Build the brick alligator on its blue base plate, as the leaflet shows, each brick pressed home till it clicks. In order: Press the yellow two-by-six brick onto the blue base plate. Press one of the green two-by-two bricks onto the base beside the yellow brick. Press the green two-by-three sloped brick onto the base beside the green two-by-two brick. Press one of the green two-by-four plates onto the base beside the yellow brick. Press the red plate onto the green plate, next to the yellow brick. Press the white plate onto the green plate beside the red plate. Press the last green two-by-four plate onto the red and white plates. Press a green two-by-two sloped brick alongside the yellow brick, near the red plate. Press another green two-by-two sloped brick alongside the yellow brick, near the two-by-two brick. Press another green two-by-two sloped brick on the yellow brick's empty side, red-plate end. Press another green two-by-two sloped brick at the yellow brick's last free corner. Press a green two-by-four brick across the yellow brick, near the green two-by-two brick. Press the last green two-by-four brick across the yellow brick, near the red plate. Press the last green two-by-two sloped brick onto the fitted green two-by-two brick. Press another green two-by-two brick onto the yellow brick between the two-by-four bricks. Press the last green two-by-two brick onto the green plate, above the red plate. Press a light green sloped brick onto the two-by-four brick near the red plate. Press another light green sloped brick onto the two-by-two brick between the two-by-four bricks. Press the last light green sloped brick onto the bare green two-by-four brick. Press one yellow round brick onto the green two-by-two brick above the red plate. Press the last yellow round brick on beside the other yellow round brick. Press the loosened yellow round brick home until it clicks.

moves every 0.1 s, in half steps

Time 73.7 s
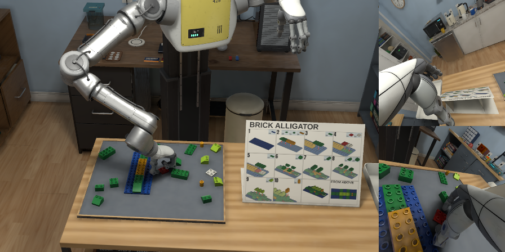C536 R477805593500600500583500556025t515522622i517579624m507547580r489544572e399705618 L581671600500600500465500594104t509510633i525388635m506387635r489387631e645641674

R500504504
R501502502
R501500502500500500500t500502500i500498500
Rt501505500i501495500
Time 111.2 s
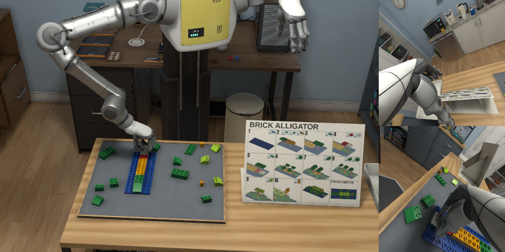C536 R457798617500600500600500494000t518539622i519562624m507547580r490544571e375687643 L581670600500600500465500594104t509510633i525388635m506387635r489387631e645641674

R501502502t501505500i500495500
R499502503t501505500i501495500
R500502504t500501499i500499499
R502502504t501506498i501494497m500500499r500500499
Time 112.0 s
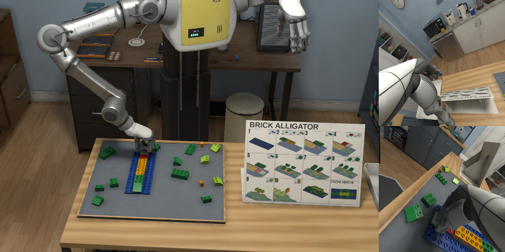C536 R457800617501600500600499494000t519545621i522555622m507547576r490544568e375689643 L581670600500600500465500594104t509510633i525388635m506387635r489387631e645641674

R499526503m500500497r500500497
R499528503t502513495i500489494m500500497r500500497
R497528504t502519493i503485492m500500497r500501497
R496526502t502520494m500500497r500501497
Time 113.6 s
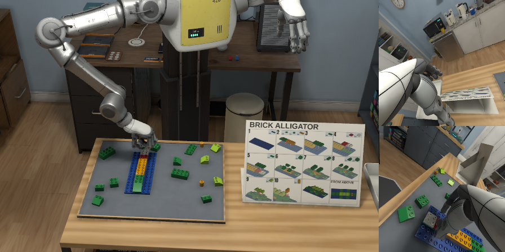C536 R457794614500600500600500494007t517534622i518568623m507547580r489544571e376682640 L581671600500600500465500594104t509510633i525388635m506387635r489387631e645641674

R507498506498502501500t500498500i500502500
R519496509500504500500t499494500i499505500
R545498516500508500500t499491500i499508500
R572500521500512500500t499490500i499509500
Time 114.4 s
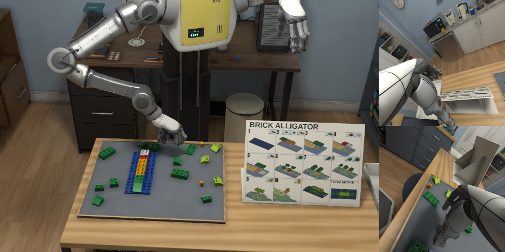C536 R484794621499600500597501477025t515522622i517579623m507547580r489544571e380714647 L581670600500600500465500594104t509510633i525388635m506387635r489387631e645641674

R605508530499518498500e569622505
R586518524499514498500
R556520516500508500500
R527518511498504501500
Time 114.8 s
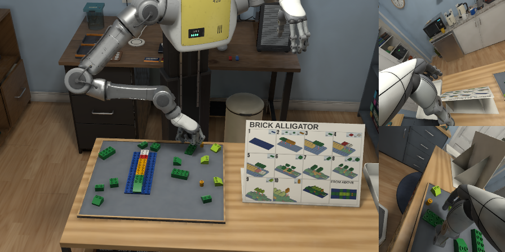C536 R503797626499600500594501466025t515522622i517579623m507547580r489544571e393736648 L582671600500600500465500594104t509510633i525388635m506387635r489387631e645641674

R510510506
R502504504
hold
hold
hold
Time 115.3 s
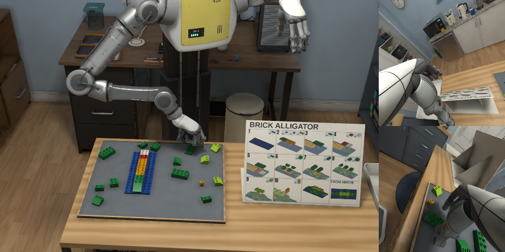C536 R504798626499600499594500466025t515522622i517579623m507547580r489544571e394738649 L582671600500600500465500594104t509510633i525388635m506387635r489387631e645641674

hold
R499508503502504499500
R499516503501506497500
R499522503
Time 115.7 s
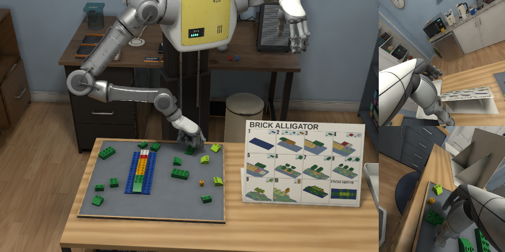C536 R504800626500600500593500463025t515522622i517579623m507547580r489544571e394739651 L582671600500600500465500594104t509510633i525388635m506387635r489387631e645641674

R501524502500502500500
R501520502
R499514503
R499508503
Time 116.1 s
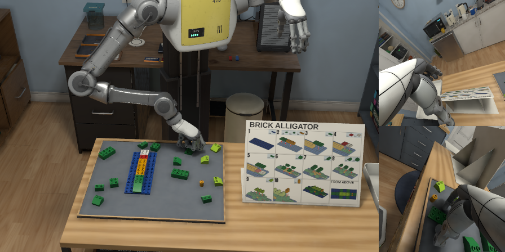C536 R504805626500600500593500463025t515522622i517579623m507547580r489544571e395741653 L582671600500600500465500594104t509510633i525388635m506387635r489387631e645641674

R501506502
R501502502
Rt500502500i500499500
Rt501505500i500496500
Rt501505500
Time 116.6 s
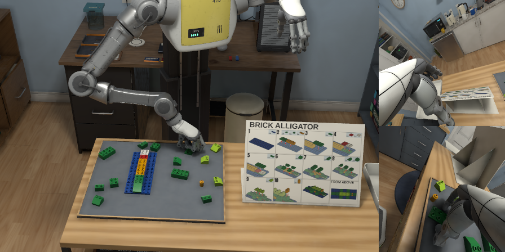C536 R504806626500600500593500463023t515524622i517578623m507547580r489544571e395742653 L582671600500600500465500594104t509510633i525388635m506387635r489387631e645641674

Rt501505500i501496501
Rt501505500i501496501
Rt501505500i501495500
Rt501505500i501495500
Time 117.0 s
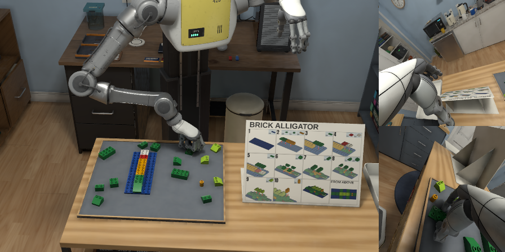C536 R504805626501600500593500463014t516530622i518574624m507547580r489544571e395742653 L582671600500600500465500594104t509510633i525388635m506387635r489387631e645641674

Rt500500499i500499500
Rt500502499i500496499m500500499r500500499
Rt500504499i500494498m500500496r500500497
hold
R499494503t500505499m500500496r500500497
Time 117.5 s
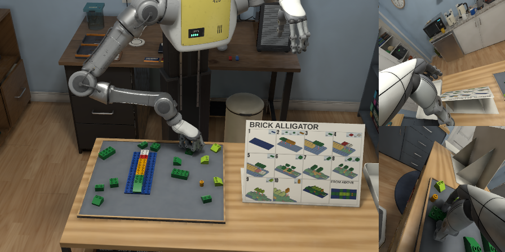C536 R504805626500600500593500463013t517531622i518573623m507547577r489544569e395742653 L582671600500600500465500594104t509510633i525388635m506387635r489387631e645641674

R499486503t500504499m500500497r500500497
R499476503t500504499m500500497r500500497
R498466501t500505499m500500497r500500497
R493462499500498500500
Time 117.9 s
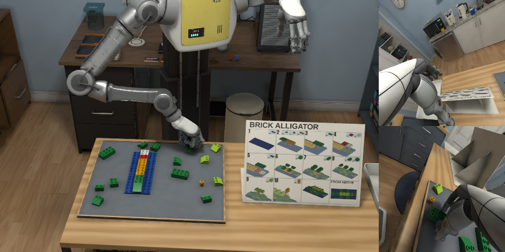C536 R503801626500600500593500463012t517531622i518572623m507547573r489544565e394740652 L582671600500600500465500594104t509510633i525388635m506387635r489387631e645641674

R485462496500496500500t500505499i501495499m500500497r500501497
R457476489500492500500
R428492483500486500500
R403498477500480500500t500505499m500501499r500501499
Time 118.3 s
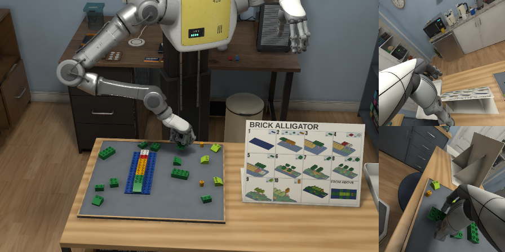C536 R492796623500600500596500471012t517532622i518572624m507547570r489545563e386728649 L582671600500600500465500594104t509510633i525388635m506387635r489387631e645641674

R387500471500478500500
R382500469500478500500
R384500470500478500500
R398500475500480500500
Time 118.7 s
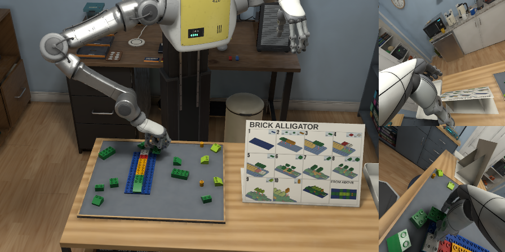C536 R467796617501600500599499487012t517532622i518572624m507548570r489546562e375699645 L581670600500600500465500594104t509510633i525388635m506387635r489387631e645641674

R415498478500484500500
R445496486501490502500
R472494493501494502500
R491496500
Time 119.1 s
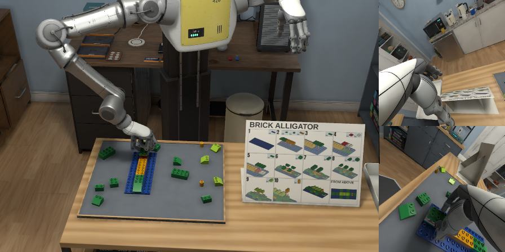C536 R456796613501600500600499494012t517532622i518572624m507548570r489546562e376683640 L581671600500600500465500594104t509510633i525388635m506387635r489387631e645641674

hold
R503498505
hold
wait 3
R504500505
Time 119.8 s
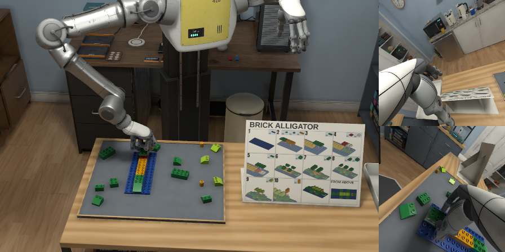C536 R456796613500600500600500494012t517532622i518572624m507548570r489546562e376682639 L581671600500600500465500594104t509510633i525388635m506387635r489387631e645641674

hold
hold
hold
R501500502507502497500
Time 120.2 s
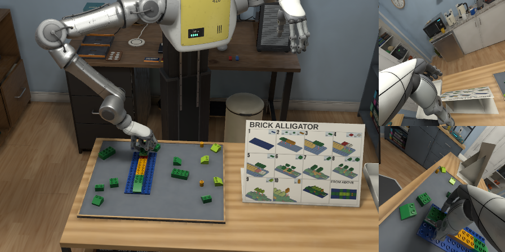C536 R456796614500600500600500494012t517532622i518572624m507548570r489546562e376683639 L581671600500600500465500594104t509510633i525388635m506387635r489387631e645641674

R500504500515504495500
R501502497515504495500e534470446 Le498502496
R502502499
R502504504
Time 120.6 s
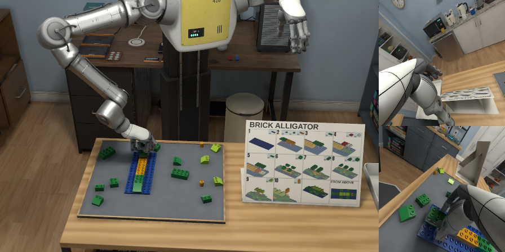C536 R456797613504600509600496492012t517532622i518572624m507548570r489546562e381678631 L582671600500600500465500594104t509510633i525388635m506387635r489387631e645641674

R500504504
R502504504
R502506504
R504508503
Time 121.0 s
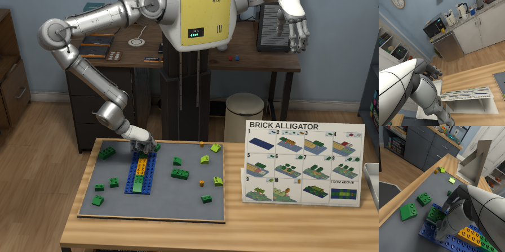C536 R456799613504600509600497492012t517532622i518572624m507548570r489546562e382679631 L581670600500600500465500594104t509510633i525388635m506387635r489387631e645641674

hold
hold
R502502504
hold
hold
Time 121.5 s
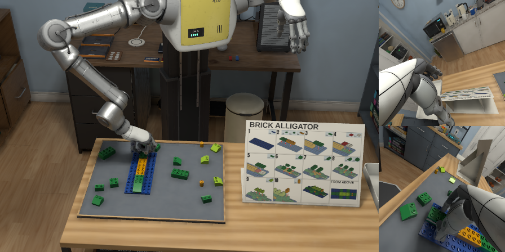C536 R456799613504600509600497492013t516531622i518572624m507548570r489546562e382679630 L581671600500600500465500594104t509510633i525388635m506387635r489387631e645641674

R501498502502502499500
R503496501
hold
R503498501
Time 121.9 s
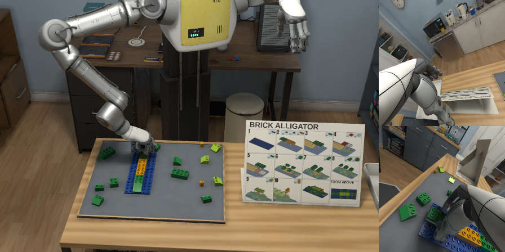C536 R456799613504599510600496491012t517531622i518572624m507548570r489546562e382679630 L581671600500600500465500594104t509510633i525388635m506387635r489387631e645641674

R503502501
R501504502
R502506504
R502508504
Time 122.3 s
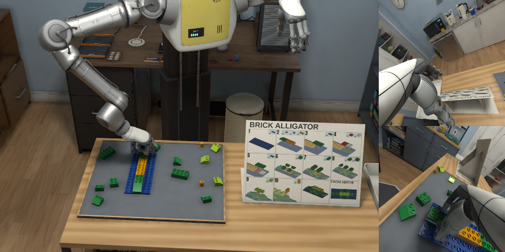C536 R456799613505599510600496491013t516531622i518572623m507548570r489546562e382680630 L581670600500600500465500594104t509510633i525388635m506387635r489387631e645641674

R501508502
hold
hold
R502502504t500508498i500495499
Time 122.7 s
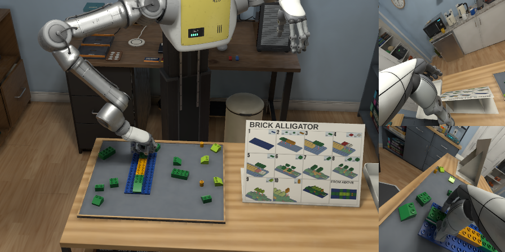C536 R456799613505599510600496491013t516531622i518572623m507548570r489546562e382680630 L581671600500600500465500594104t509510633i525388635m506387635r489387631e645641674

R502496504t501508498i501494498m500500501
Rt500503499i500498499m500500501
Rt500499500i501500500m500500499
Ri500501500m500500499
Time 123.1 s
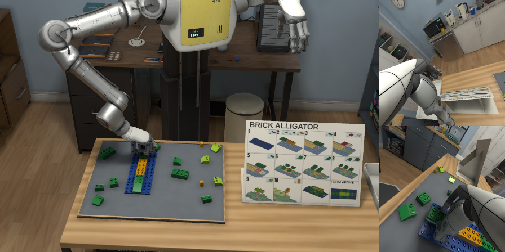C536 R456799613505599510600496491013t516531622i518572623m507548570r489546562e382680630 L581671600500600500465500594104t509510633i525388635m506387635r489387631e645641674

Rt500498500
Rt500497500i500502500m500500501
R501498502t499494500i499504500m500499505r500499504
Rm500500506r500499506
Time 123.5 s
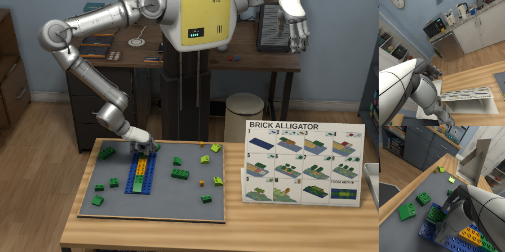C536 R456799613504599510600496491019t516526622i518575623m507547572r489545564e382679630 L581671600500600500465500594104t509510633i525388635m506387635r489387631e645641674

Rm500500507r500499506
Rm499500506r500499505
hold
R502494504r500499502
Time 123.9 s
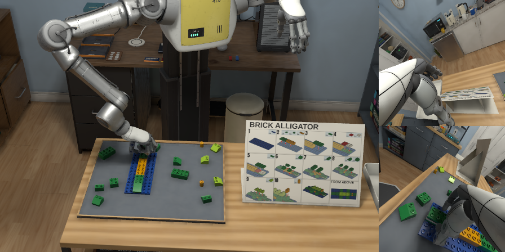C536 R456799613504599510600496491021t515524622i517577623m506547579r489544570e382679630 L581671600500600500465500594104t509510633i525388635m506387635r489387631e645641674

R501492502498500501500m500500501
R500494500493500503500
R504492505491500504500r500500501e484514523
R508490512489500505500e480520532
